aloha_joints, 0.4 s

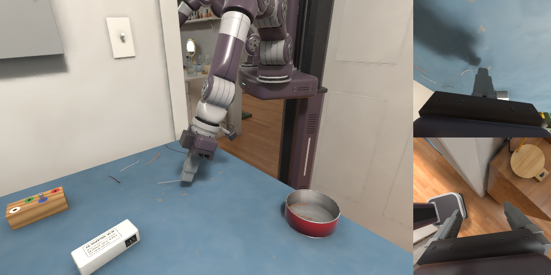R joints -3 39 -1 98 35 46 72, 513 -73 940, 5 42 -91, 100 -8 2, 94. L joints 56 40 28 78 49 21 -83, 398 581 820, 40 11 -91, -29 96 -1, 0. Torso joints 661. Base. Camera 355 1081 1148, -2 -91 -41, -100 5 -5
[0.976, 0.700, 0.491, 1.367, 0.851, 0.364, -1.448, 0.00, -0.048, 0.681, -0.026, 1.705, 0.617, 0.799, 1.252, 1.00, 0.661, 0.000, 0.000, 0.000]

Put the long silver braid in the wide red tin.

[1.077, 0.556, 0.378, 1.522, 0.647, 0.415, -1.178, 0.01, -0.047, 0.682, -0.025, 1.705, 0.617, 0.798, 1.252, 1.00, 0.661, 0.000, 0.000, 0.000]
